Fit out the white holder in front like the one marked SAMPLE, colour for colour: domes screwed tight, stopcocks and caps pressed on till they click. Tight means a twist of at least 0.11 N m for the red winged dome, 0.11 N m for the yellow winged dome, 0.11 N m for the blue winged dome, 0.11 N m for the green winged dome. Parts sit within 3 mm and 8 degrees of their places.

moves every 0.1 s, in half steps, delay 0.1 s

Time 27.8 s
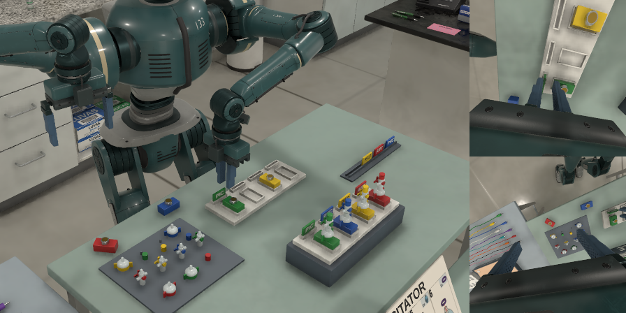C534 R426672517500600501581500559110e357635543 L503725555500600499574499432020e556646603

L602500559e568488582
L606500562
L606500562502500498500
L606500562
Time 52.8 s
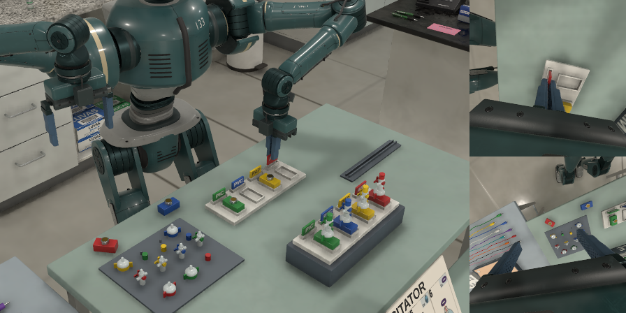C534 R426672517500600501581500559110e357635543 L530731589500600500573500432004e578650640

L500510500
L500510500
hold
hold
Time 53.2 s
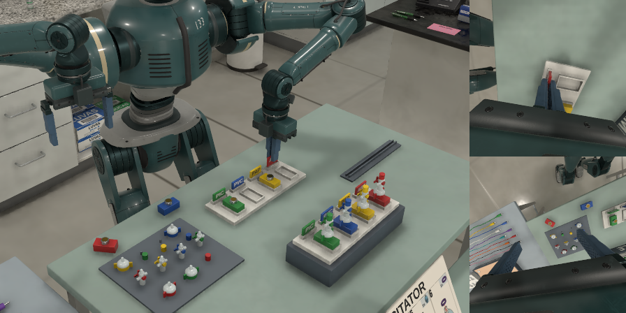C534 R426672517500600501581500559110e357635543 L530731589500600499574499432004e578650640

L500506500
L500504500
L498502498
L498502496
L498504496
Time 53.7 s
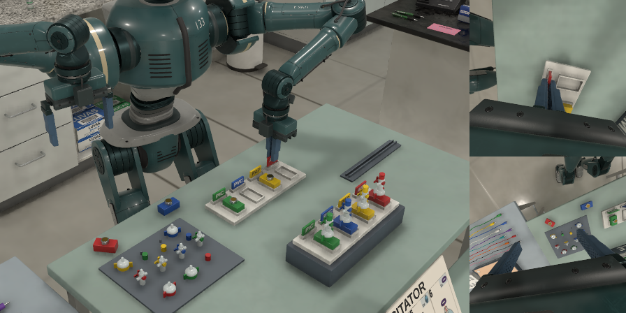C534 R426672517500600501581500559110e357635543 L530731588500600499574499432004e578650639

hold
L500502500
L500504502
hold
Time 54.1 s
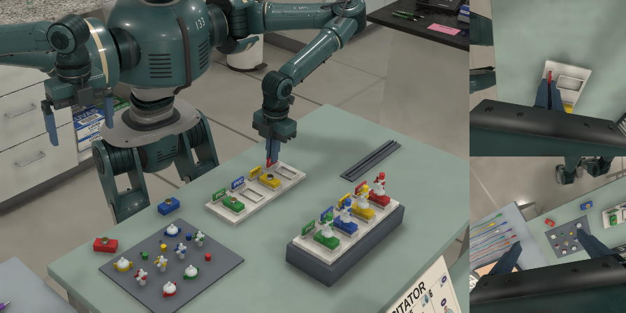C534 R426672517500600501581500559110e357635543 L530732588500600499574499432004e578651639

hold
hold
L500506500
L500512500500500500514
L500510500500500500512
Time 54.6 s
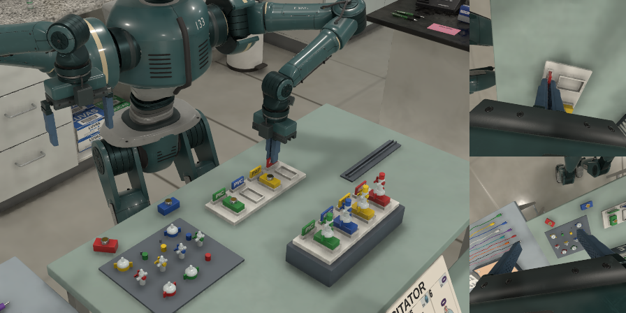C534 R426672517500600501581500559110e357635543 L530733588500600499574499432004e578651639

hold
hold
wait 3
R498502498
R496502496500502498500
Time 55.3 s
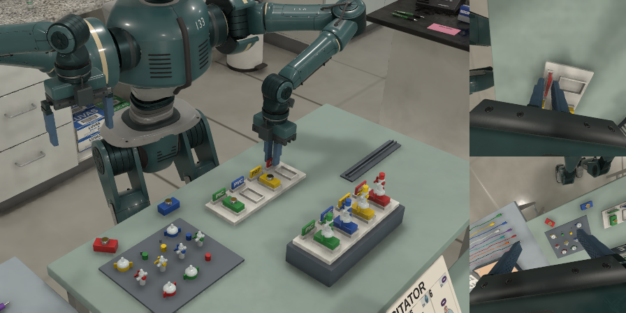C534 R426672517500600501581500559110e357635543 L530734588500600499574499432016e578652639

R491504495502506498500e492508505
R487506493502508496500e489512507
R487510491502508496500e487514507
R485512489502510496500e485518507
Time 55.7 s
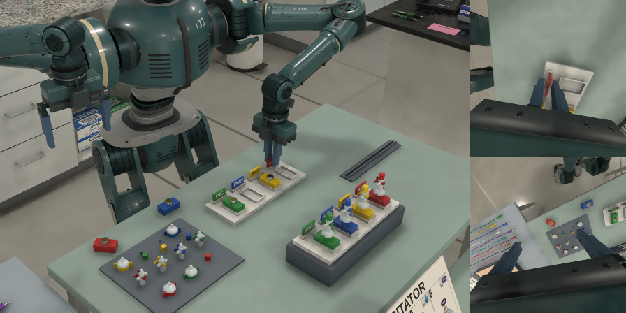C534 R424673516502600501583497556110e355638544 L530734588500600499574499432016e578652639

R483516488503512494500e485524507
R483518488503512492500e483530508
R485522487503510492500e484534505
R489526487505510491500e488538501
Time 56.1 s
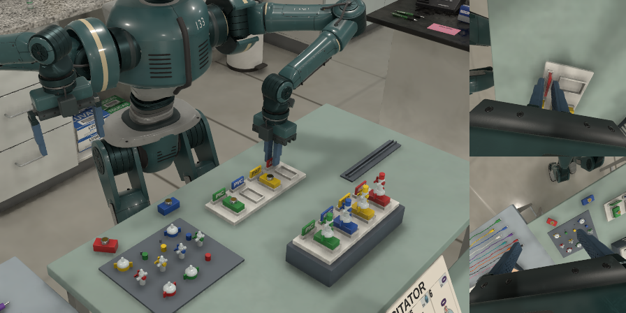C534 R420677513508600503587492548110e351644545 L530734588500600499574499432016e578652639

R493528489507510491500e492538499
R497530488507508491500e494540497
R503534490505506491500e497540494
R511536491507506491500e503544488
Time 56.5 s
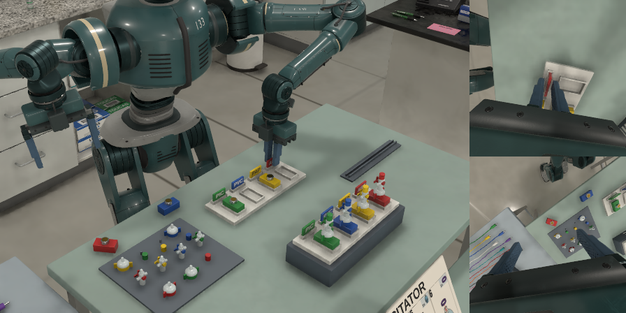C534 R419683511515599507589484542110e350653545 L530734588500600499574499432016e578652639

R517536492507504493500e508542481
R525536492507500493500
R531534493506498495500e518540476
R538532494504496498500e524534474 Le498496498
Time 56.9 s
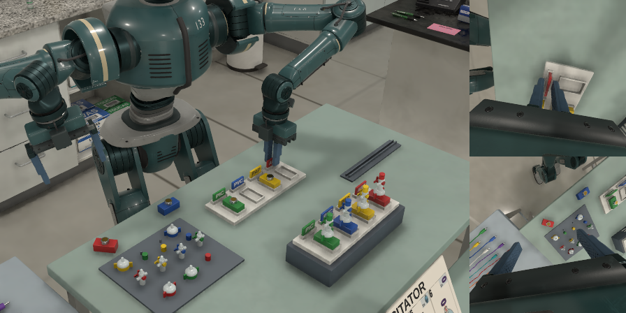C534 R422689509520597511589477539110e351659542 L530734588500600499574499432016e578652639

R542528496502494498500e527526469
R546524496502492500500e531520467
R546522498500490502500e533512467
R546516498498490502500e535504469
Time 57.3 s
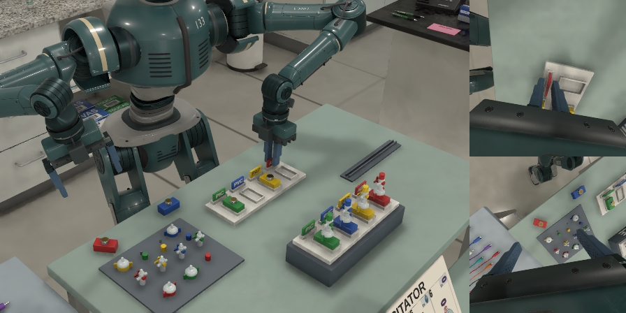C534 R432696508520597515587475543110e359666533 L530734588500600499574499432016e578651639

R544512498496490504500e537500468
R542510498495490507500e535490471
R540508496493490509500e539486470
R534504495491492509500e536484475
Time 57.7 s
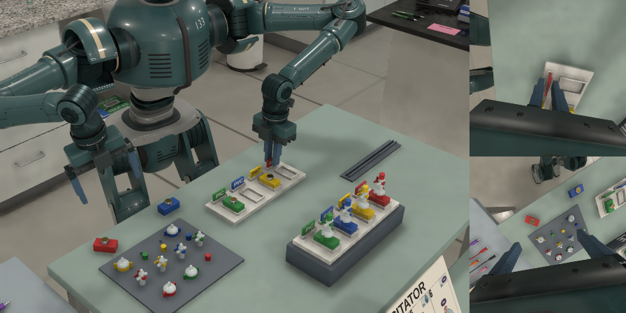C534 R441699508515598514584480550110e367665527 L530734588500600499574499432016e578652639

R530502495491492509500e532480479 Le500498500
R524498494491492509500e529476483 Le500500500
R521496492489494509500e529476485
R517496492489496509500e525478488
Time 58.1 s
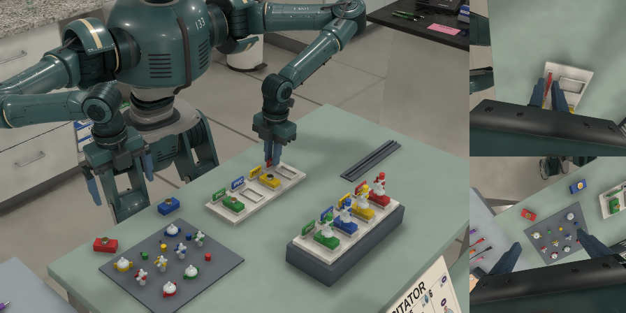C534 R447699506508599508582489556110e374660523 L530734588500600499574499432016e578652639

R513496493491496507500e517478492
R509496493493496507500e516480495 Le500494498
R505496493495498507500e512484495
R504498496494498505500
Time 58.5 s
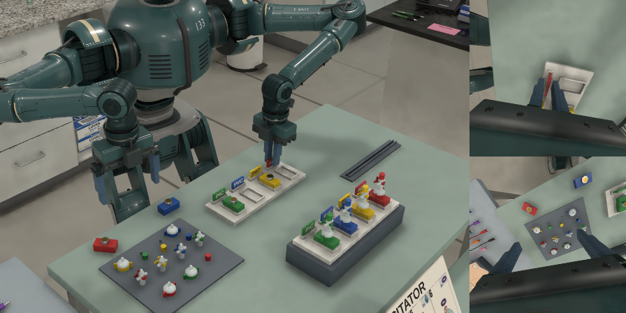C534 R449699505502600502581497559110e378656521 L530734588500600499574499432016e578651639

hold
R502500500
hold
hold
hold
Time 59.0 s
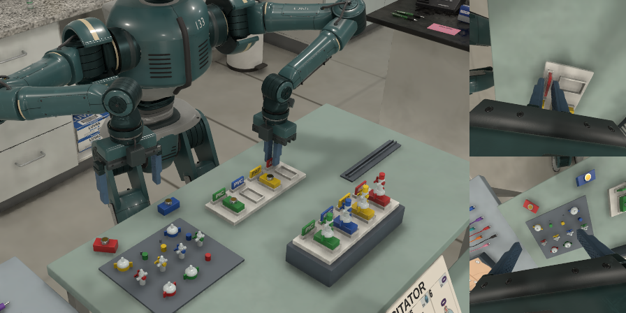C534 R450699504500600500581500559110e378656521 L530734588500600499574499432016e578651639

R498500500500508500460 L500484502
R494500501500518500460 L504462504
R488500503500538500460 L521424512
R484500505500560500460e487494507 L540390524500500500540
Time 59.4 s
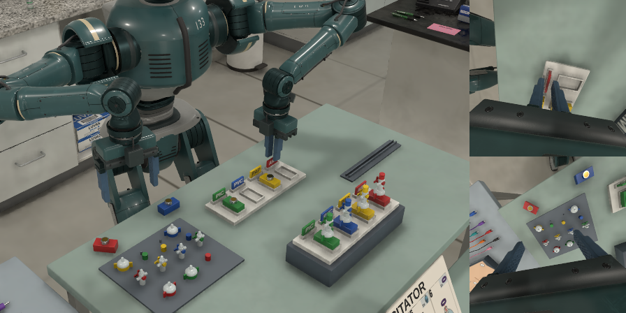C534 R449699504500600500588500547088e377656521 L531726589500600499574499432016e579647644

R480498506500578500460 L560372542502500500540
R478498506498586498462 L576376555502500500540
R476500506498588500500 L586400560500500500534
R478500506500588500500 L588434562
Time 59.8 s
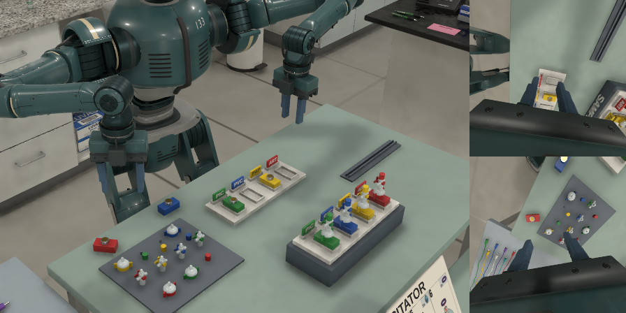C534 R444698506500600499599500489052e373656524 L546701600500600498574499432044e579643669

R478500506500590498500 L588468564e483528596
R476506506500590498500 L588490562
R476526506500590498500 L580500555502500498500
R478550506500588500500e473506517 L567502546
